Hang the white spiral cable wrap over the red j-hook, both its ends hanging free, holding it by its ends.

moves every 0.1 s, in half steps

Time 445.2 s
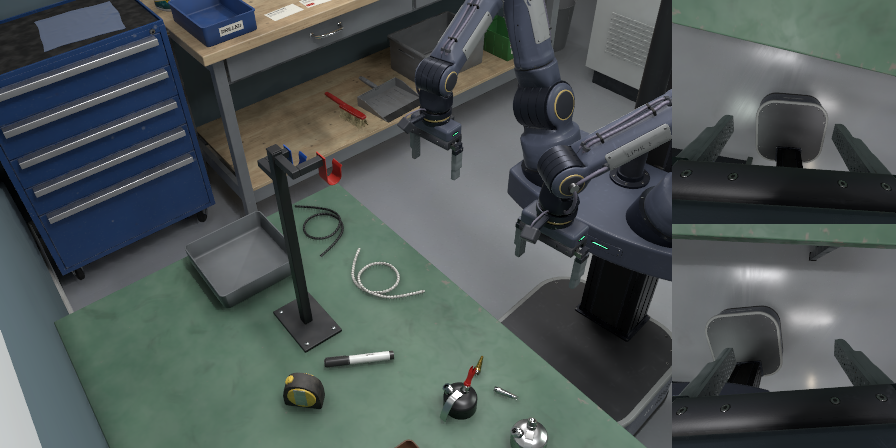C542 R537734549500600500434500575110e583636599 L580733463500600500434500575110e649640472

R502498501500500500497 L502498501500500500497
R497500497500498500500 L497500503500502500500
R491500492500496500489 L489502506500504500489
R478502483500492500500 L471502512500508500500
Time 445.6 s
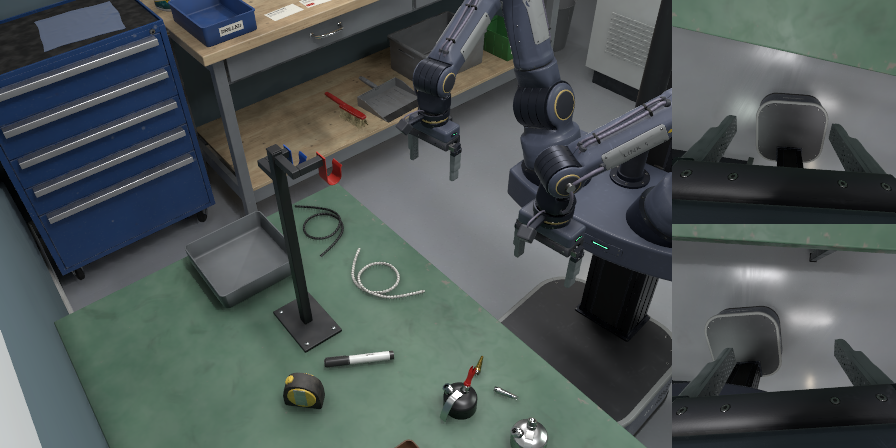C542 R536734548500600500433500574105e582636598 L578734464500600500436500577099e648640472

R464504474500486500475 L452504519500512500482
R445506463500480500500 L430506529500518500500
R433508455499474502486 L413508536500522500486
R424510447499470502500 L401510543499526502500
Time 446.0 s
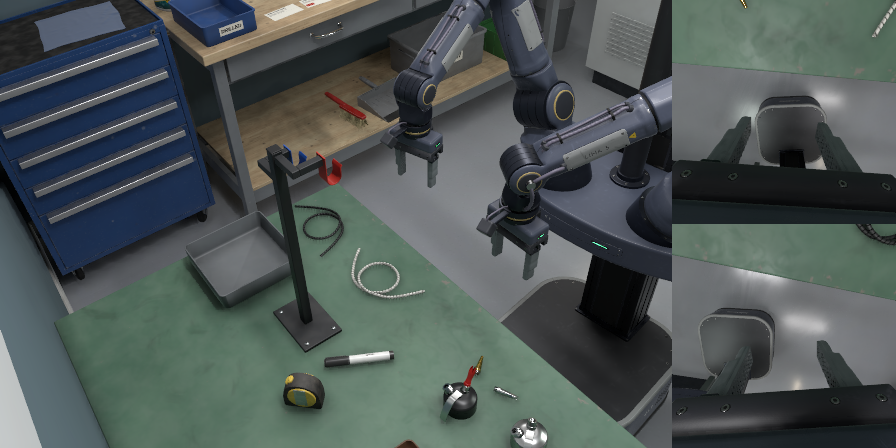C542 R524735540500600500422500563071e573638590 L562735470501600500446500584072e636644473

R421510444499470502486 L397512545499526502486
R420510443500470500500 L395510544502528501500
R420510443499470502487 L396510542502528501487
R421512444500472503500 L399512542500526503500
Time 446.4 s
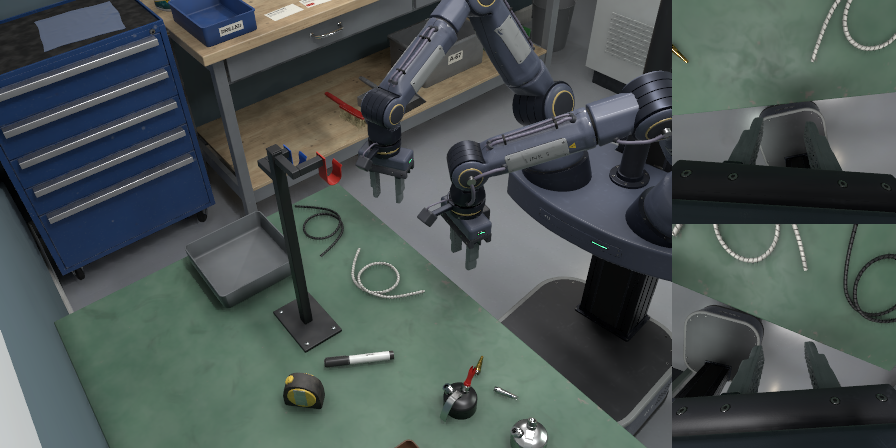C542 R507738528501600500411501545045e559644578 L540738479500600500464500593045e618655476

R424514447500472503493 L403516540499524502493
R435522453500474500500 L414524534499522502500
R449534464500480500500 L432534526500518500500
R466540475499488502500 L456538520502512501500
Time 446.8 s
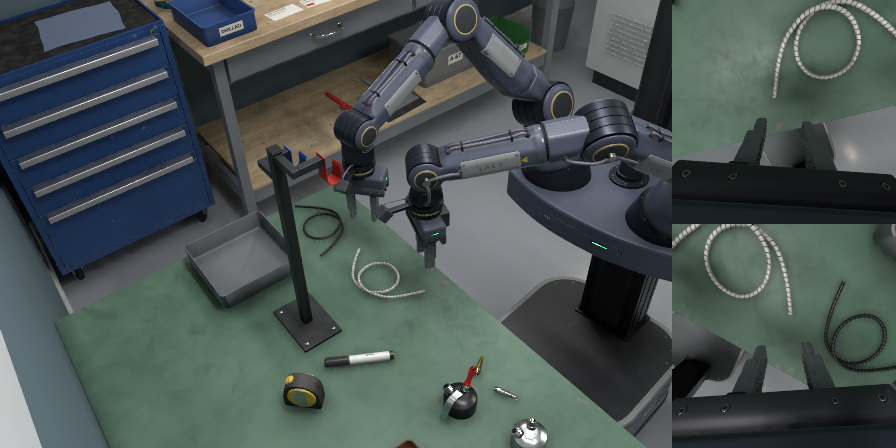C542 R494744519501600500404501529038e548653569 L524744485501600500478500598038e602670483

R480542483499492502500 L474542512500508503500
R491534492 L489536504
R500524497 L497526500499500502497
R502514501500500503500 L503516500500500500497
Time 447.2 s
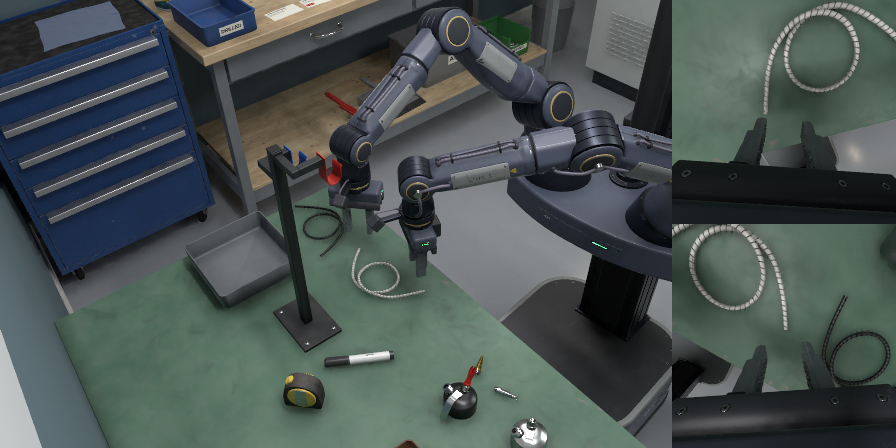C542 R491751518501600500404501527038e544658566 L521751486500600500480500598038e598676484

hold
hold
hold
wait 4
R504496498 L504496501
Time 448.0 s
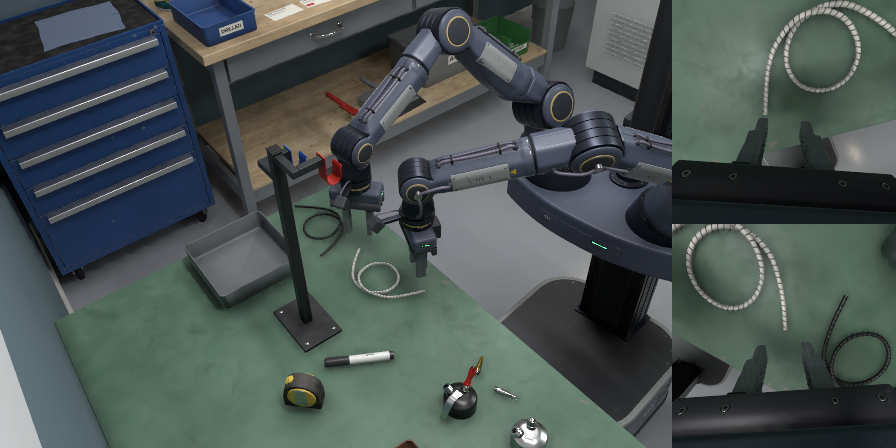C542 R491751518500600500404500527038e544658566 L521751486500600500480500598035e598676484

L506496500
R506496500
hold
hold
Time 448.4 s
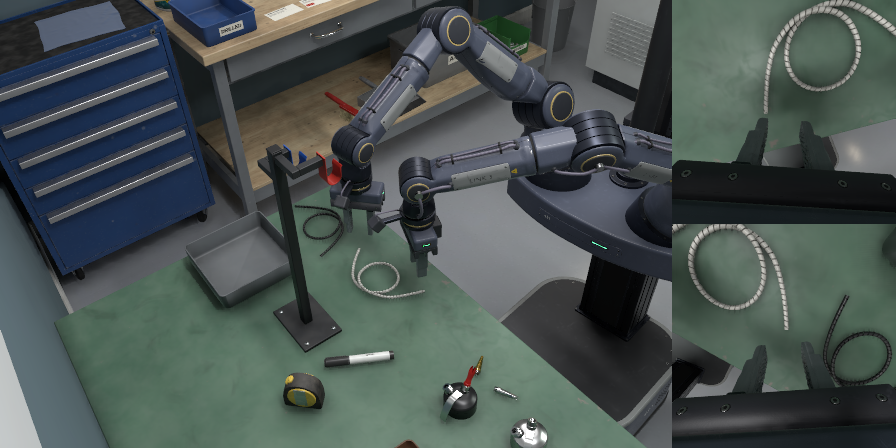C542 R492751518500600500404500527038e544657566 L521751486500600500480500598035e598676484

R501498498 L503500500
R498504493 L500504494
R496510486 L498510487
R493522475500498500500 L496520475
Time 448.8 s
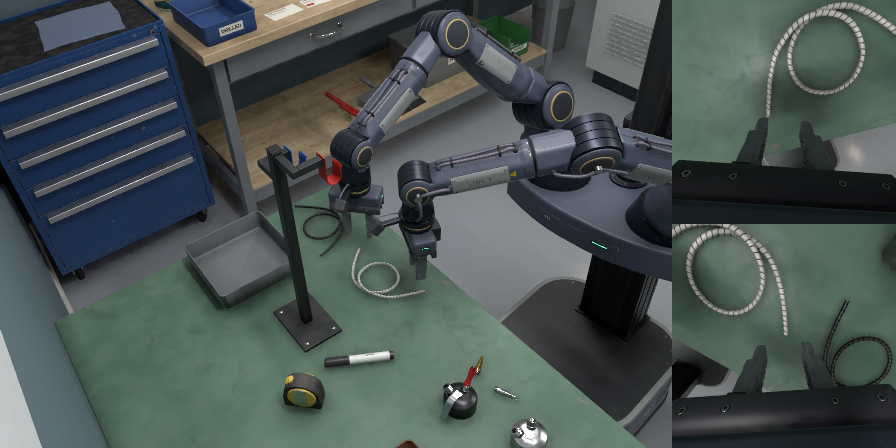C542 R491752516500600500404500527038e543659564 L521752485500600500480500598035e598677484

R489526467 L494528468
R491524468 L492526469
R494516476 L494518479
R499506489 L499508492
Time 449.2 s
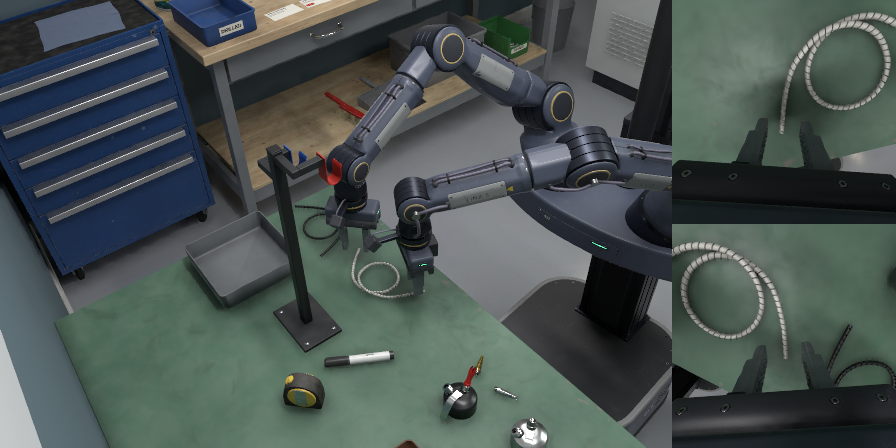C542 R489757510500600500403500526038e540664559 L519757479500600500480500598035e596682482

hold
hold
hold
R503500500
R503504500 L503504500
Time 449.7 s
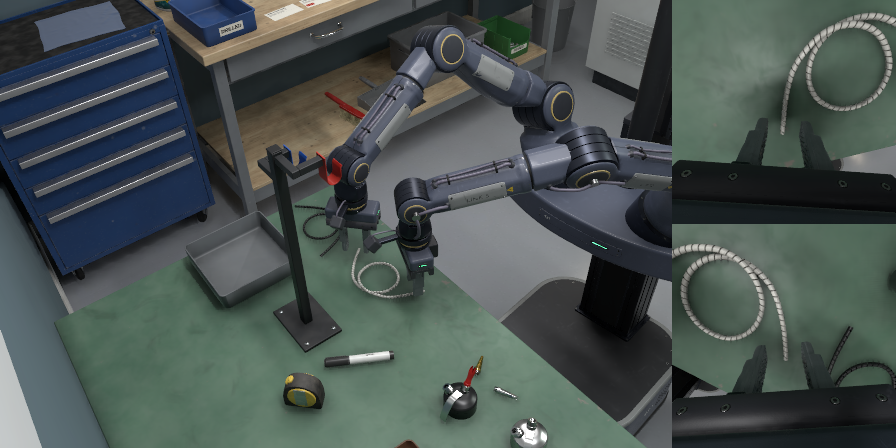C542 R489757510500600500403500526038e540664559 L519757479500600500480500598035e596682482

R503510500 L503510500
R502518501 L503518500
R502524501 L503522500
R503522500 L504522498
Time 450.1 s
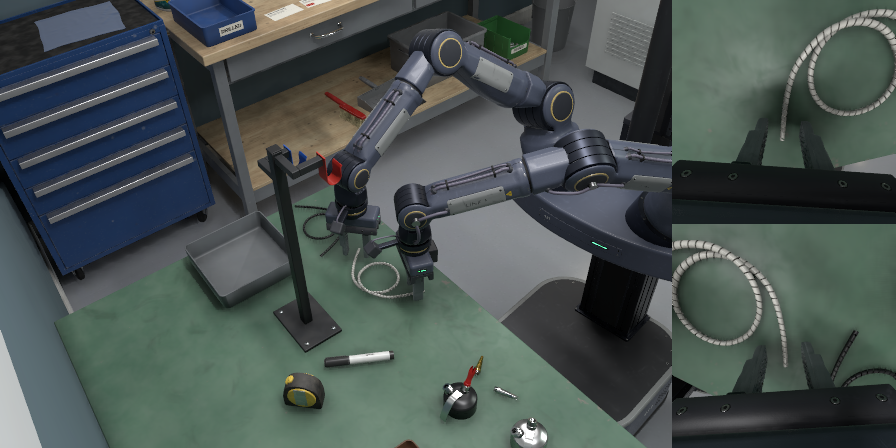C542 R489762510500600500403500526038e539666558 L519762479500600500480500598035e595684481

R503514500 L504514498
R503508500 L503508500
R504504501500500500462 L502502501500500500465
L503500500
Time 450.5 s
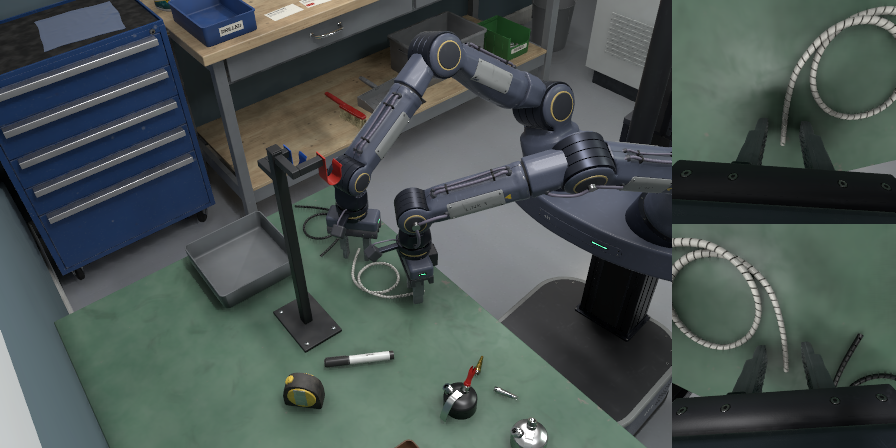C542 R489763510500600500403500526038e539667558 L519763479500600500480500598035e595685481

hold
hold
R503500500
R499498502
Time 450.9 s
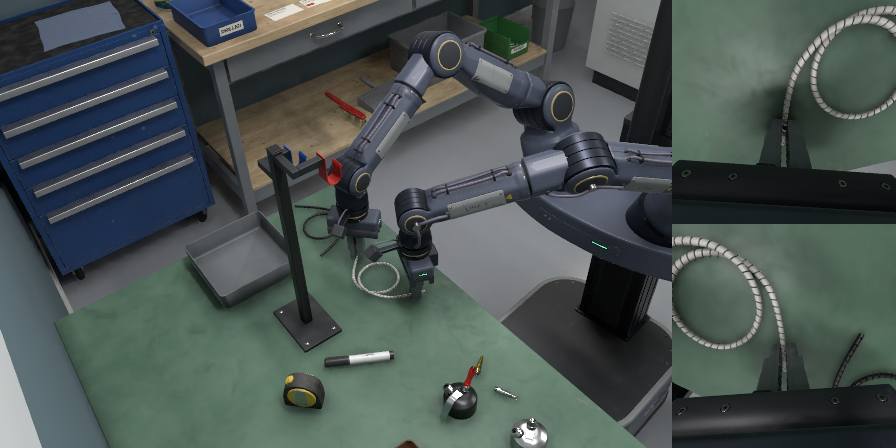C542 R489763510500600500403500526005e539666558 L519763479500600500480500598005e595685481

hold
L502500501
R503500500
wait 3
R503502500
hold
hold
R503496500 L503494500
R503488500 L503486500499500502500
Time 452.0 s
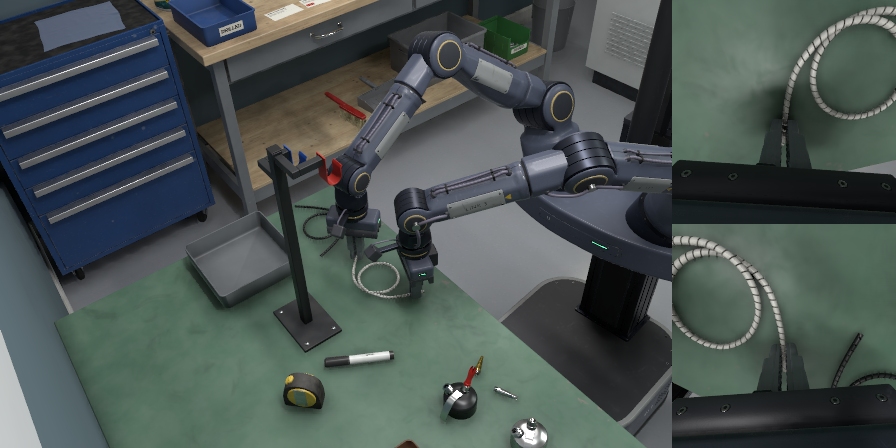C542 R489763510500600500403500526005e539667558 L519763479501600500480500598005e595685481

R503472503500498503500 L507472495497502503500
R503456505499496507500 L509456489493504505500
R504440511499494510500 L514442481488508505500
R505428515498492514500 L518430473482512505500
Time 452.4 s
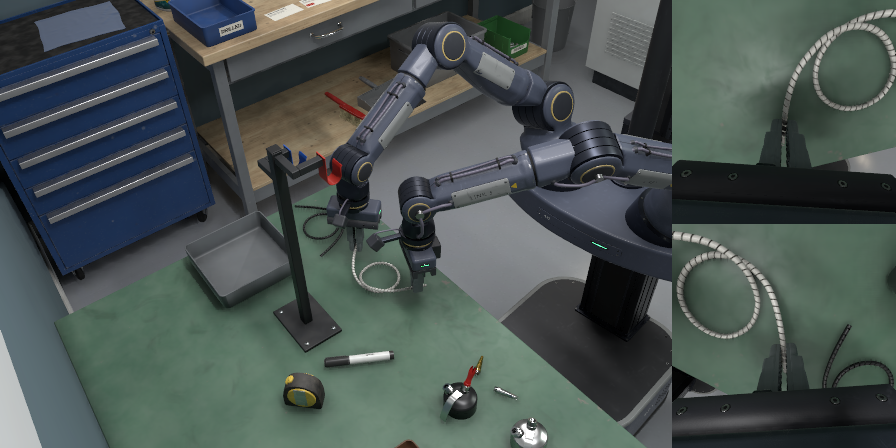C542 R489756511496600500403496524005e542662561 L520756477498600495483504598005e598678481

R506422521498490517500 L522422466476518509500
R506420524498488520500 L524420460474520512500
R504418525499486523500 L525418456471520512500
R506416527499486523500 L527418454471520512500
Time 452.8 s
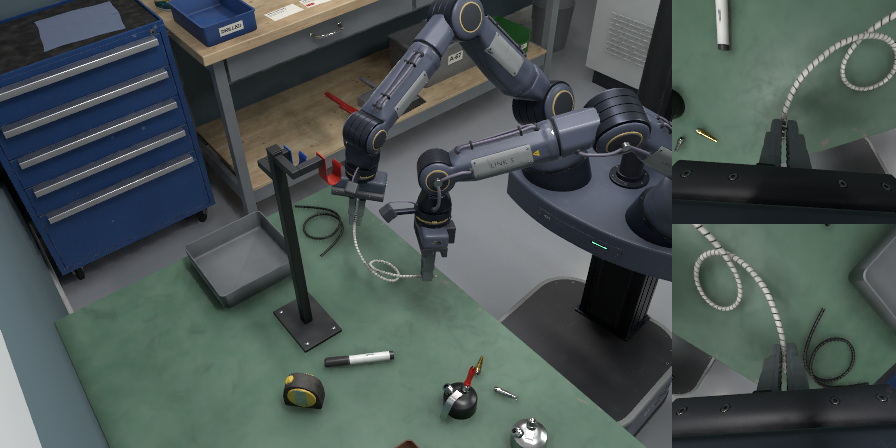C542 R489740516482598497403483516005e551651569 L524740469489597478495521598005e607663482

R506418527499486523500 L525418456471522512500
R504416525499486523500 L527416454470522511500
R504414525499486523500 L527414454470522511500
R506414524499486523500 L525414456471520512500
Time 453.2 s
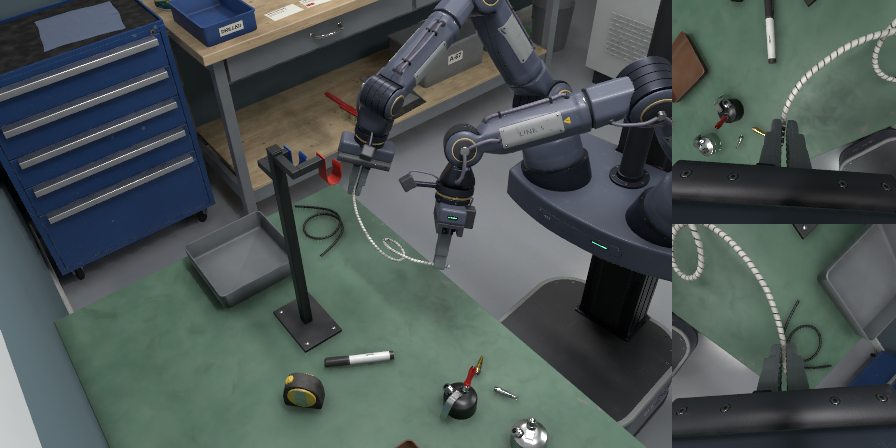C542 R490723521467594494406468506005e562642578 L529723460477589461508541591005e619651484

R503414521497486524500 L521414455471520512500
R498414520497486524500 L518412452468520512500
R494412516499486523500 L512412452468522512500
R489412512497486521500 L508414448471522512500
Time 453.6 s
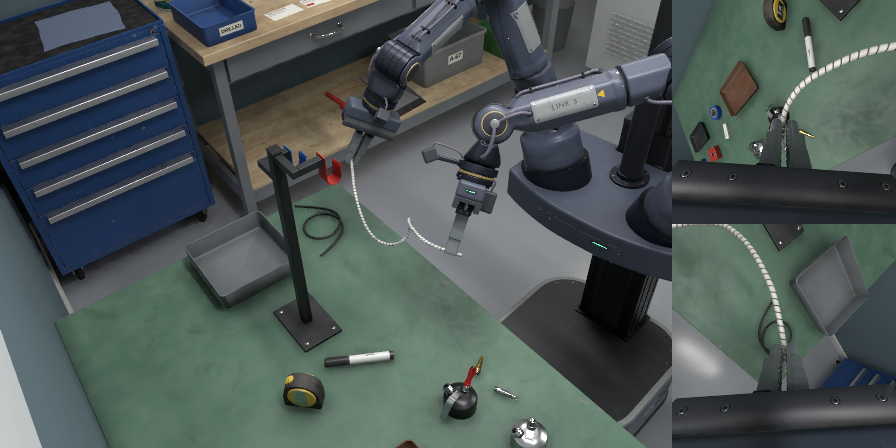C542 R489705526453588488412453498005e571638587 L532705451463577448516561578005e631643484

R484410510497486521500 L502410446471522512500
R481410510497488524500 L501410445471520512500
R481408507497488524500 L499408443470520513500
R482410505497486524500 L499410443470520513500
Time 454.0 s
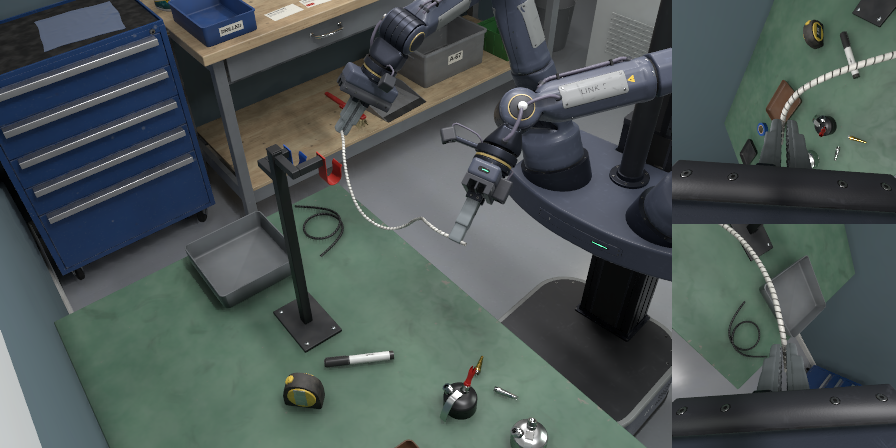C542 R485687527441579481421439491005e577637593 L532687439448562440521577561005e640640482

R480408504499486523500 L499408446470522513500
R479408506499486523500 L498406448471522512500
R480410504497486524500 L496408446471520512500
R476410503497486524500 L492410448471520512500
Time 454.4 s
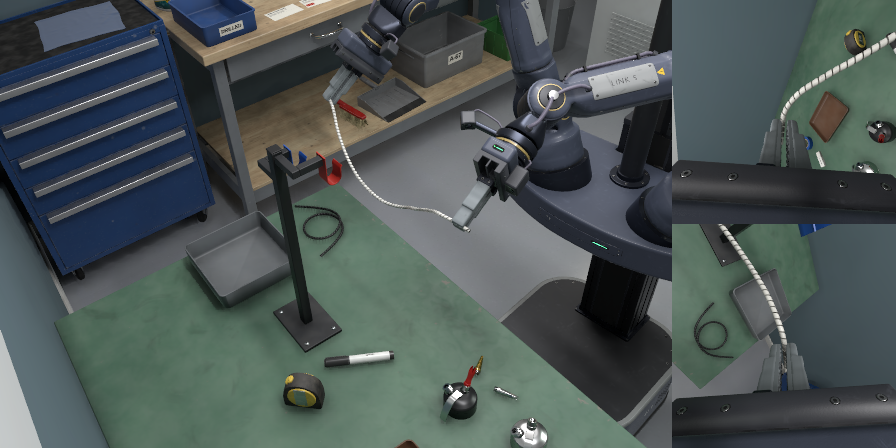C542 R481669528432568474433427484005e579636595 L531668428435544438522589540005e646638479

R473410498497488521500 L488414450471520512500
R468416491498488520500 L480416453474520512500
R465424485497490519500 L473424455478516510500
R461428481498490517500 L469428457481514510500
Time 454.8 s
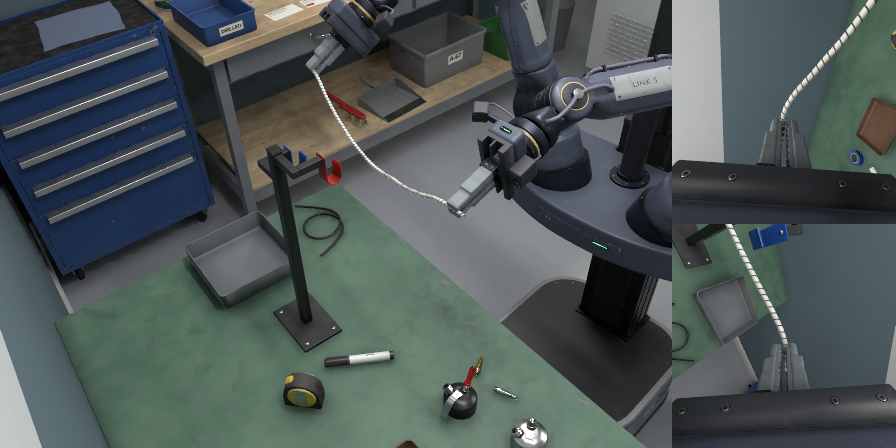C542 R474651527425557467446418480005e577637594 L527651418424528441520596520005e647640474

R466442481498492514500 L469440465482512508500
R472454483498494511500 L474452472486510507500
R481466489498496509500 L485466481490508505500
R490478494500498506500 L492478488493504505500
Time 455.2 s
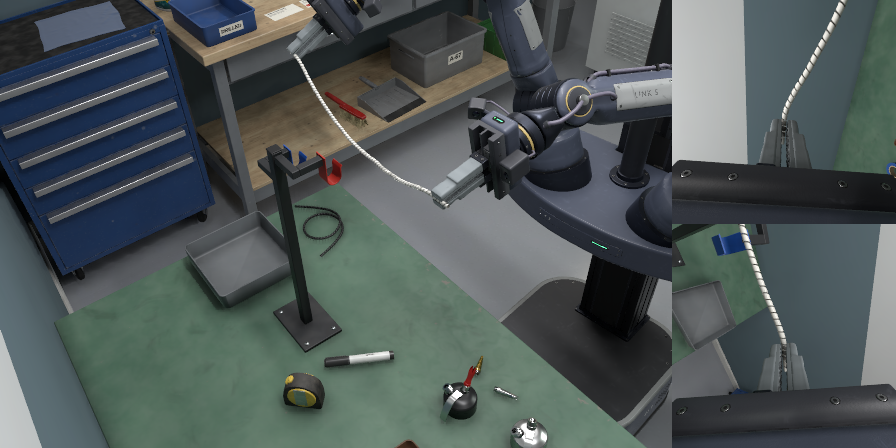C542 R467642523423551463454414478005e572638589 L521642412419519445517598509005e642643469

R497488497 L498488496
hold
hold
hold
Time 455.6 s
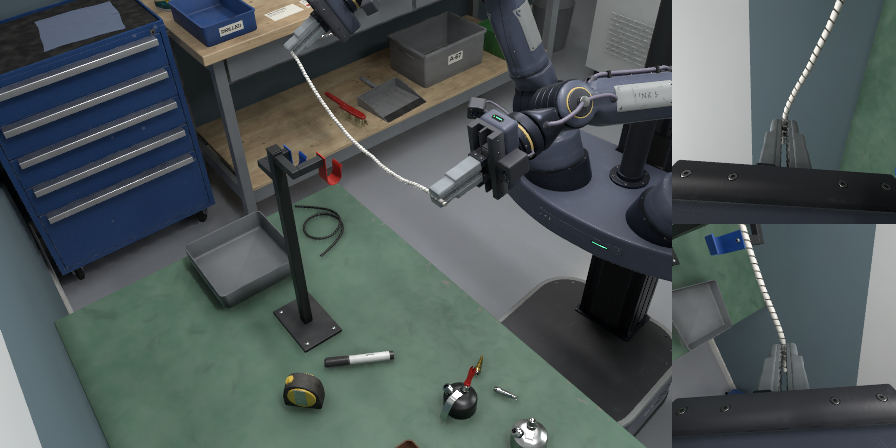C542 R466641523422550463455414478005e572638588 L520640411418517445515599508005e641644469

hold
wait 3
R498500496 L497500497
R489502491 L489504491
R478506483 L478508483
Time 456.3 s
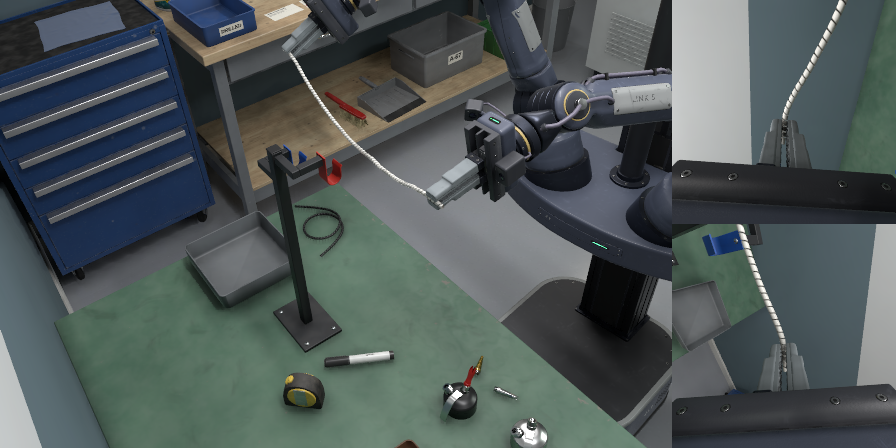C542 R465641522422550463455414478005e571638587 L518641410418517445516598508005e640645468

R469512475 L469512475
R467520474499500502500 L467520474
R469530478 L472530478
R479540487 L483540486
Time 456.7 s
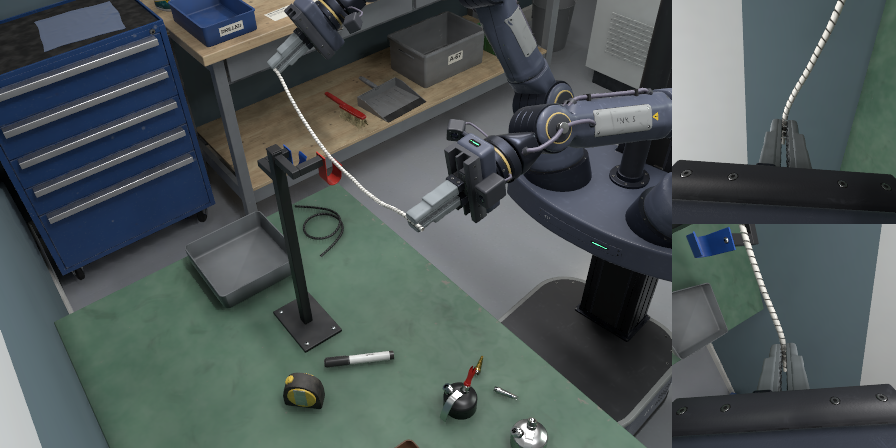C542 R458646516422550463455413478005e565641582 L512646405418517445515598508005e632650465

R494552495498498499500 L494550495500500500500
R510562501495498496500 L505564504506502500500
R520570507492498493500 L515572510511502499500
R529580507488498489500 L522580514520502499500
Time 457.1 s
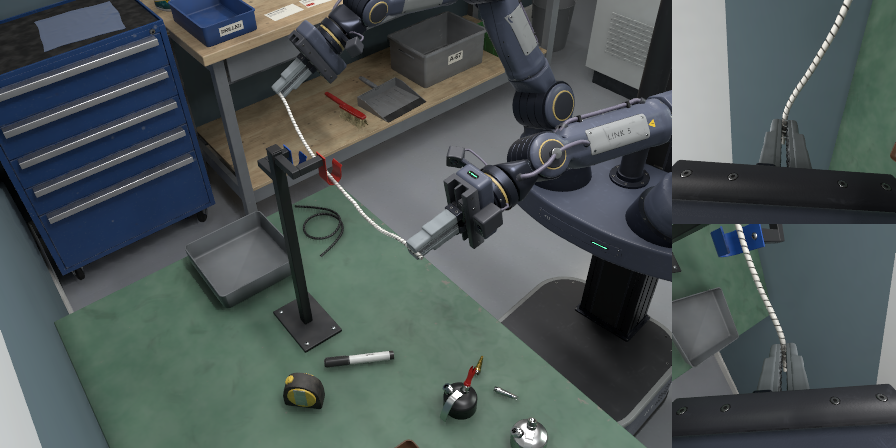C542 R459660517424551459452414481005e567640585 L512660406418520447516598513005e633649466

R534584506485498484500 L522582517525500498500
R531582501482498481500 L518582519531500498500
R527578497480500477500 L511578521535500499500
R519576490479500476500 L508572521538498499500
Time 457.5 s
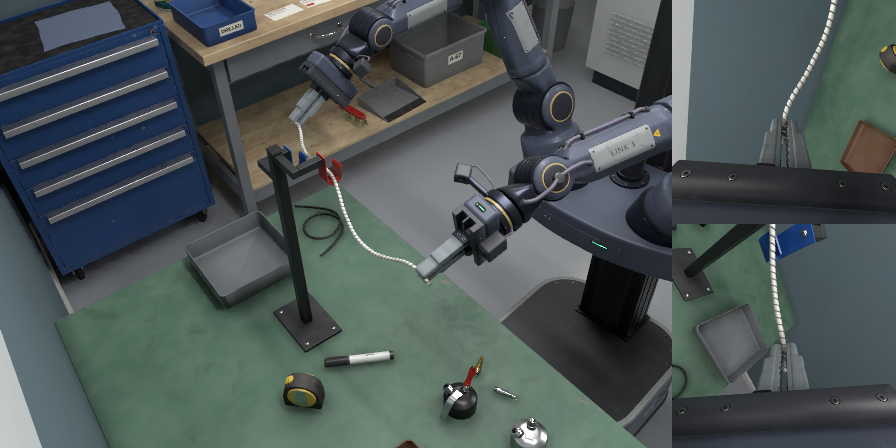C542 R465677517432555452441420493005e569639590 L515676409418532453516592535005e636648466

R515570486479500476500 L504570520541496499500
R513570482480500474500 L501568523540496497500
R514570475478500473500 L497568524540496497500
R511570467481500473500 L493566529538494496500
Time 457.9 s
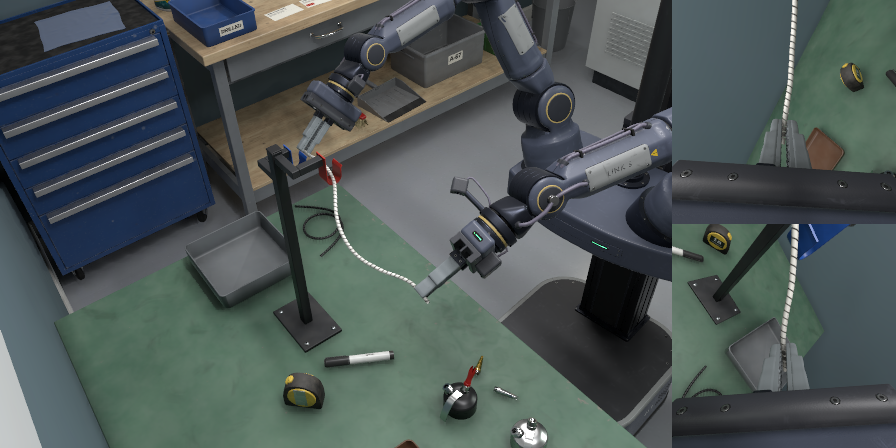C542 R467692512442559444427432504005e565642590 L515691414420546461516579559005e636651461

R507570461484500473500 L488566535538492496500
R508566454485500471500 L485564538538492493500
R511564451485502471500 L484562542538492493500
R515560444487502470500 L482556545538490490500
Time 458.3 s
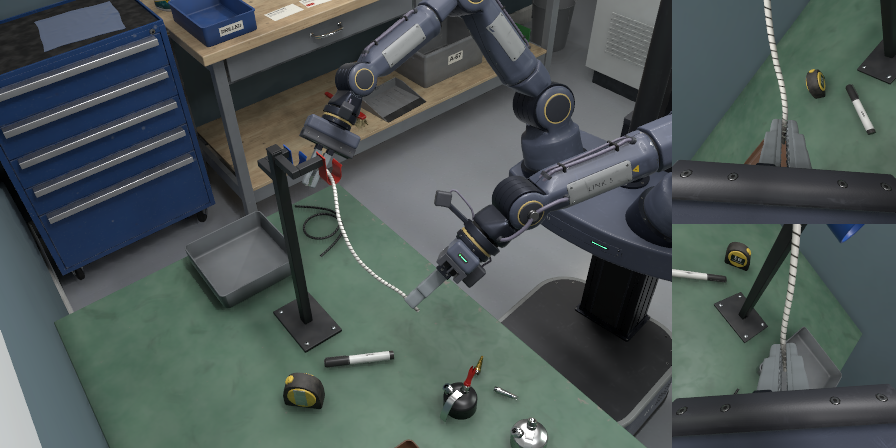C542 R468706503454563438415449511005e556647587 L511704422425559470515559579005e631655460

R517556441488500471500 L478554550536488489500
R520552435491500471500 L474550551535486488500
R522548432492502472500 L472548553533486489500
R528542429492502472500 L470542556532484488500
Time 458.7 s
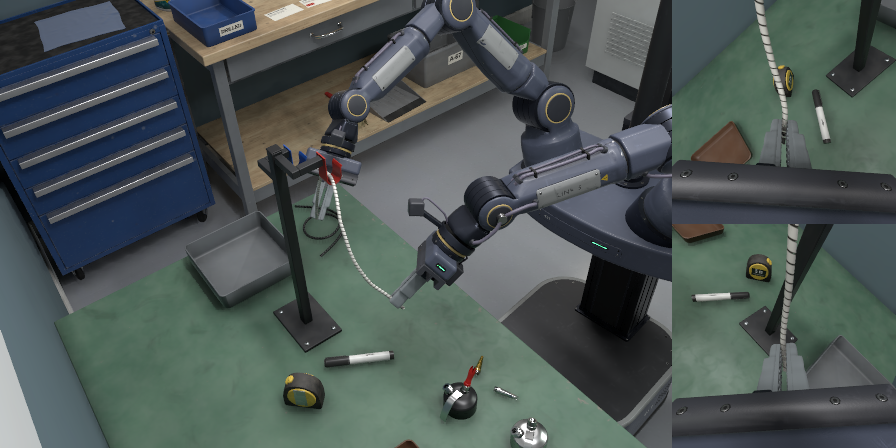C542 R472717489467567434406469514005e548653580 L505715432433571479510537593005e622660461

R528536432494502473500 L471538554532482488500
R527526439497500476500 L472528553527484487500
R526520446497500479500 L478524547523486489500
R520514459498500485500 L482516535518488492500
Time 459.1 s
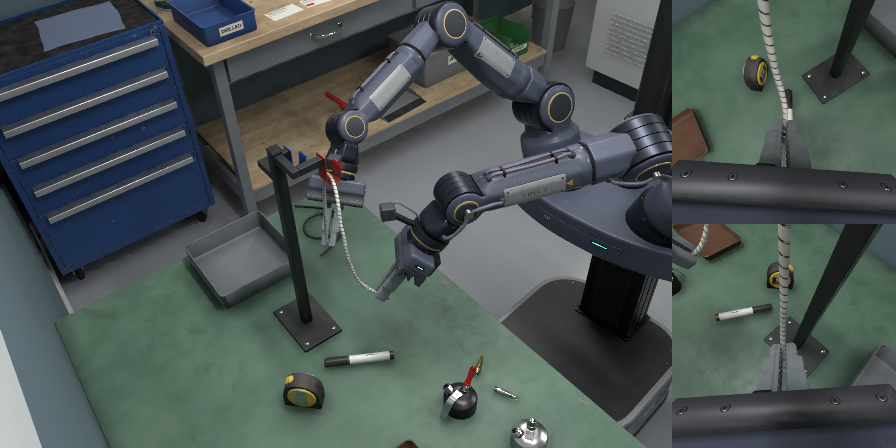C542 R477723477478570432402485516005e543658571 L499721442441580486502518598005e612667466

R514508475499502492500 L490510521511492496500
R508502488501500496500 L498502509
hold
L503496500500500500500
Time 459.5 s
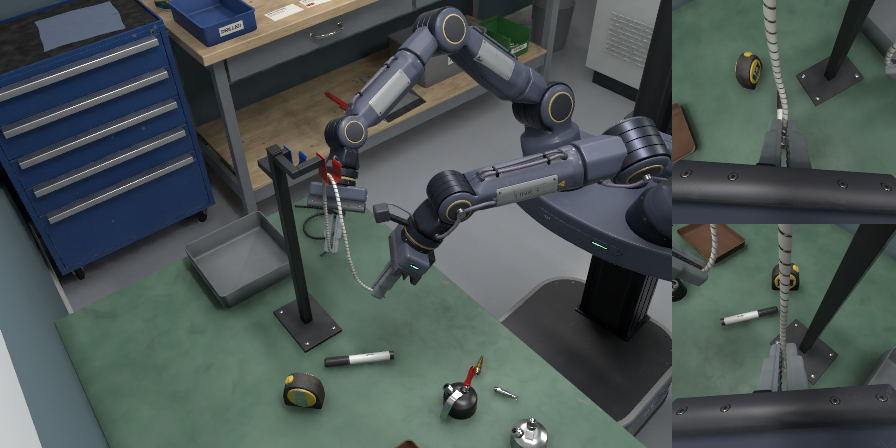C542 R478723474481571432402488515005e542659568 L498722444442581488500515599005e609670467

R504498501 L503498500
hold
hold
R503498500500500500509 L504498498500500500509
hold
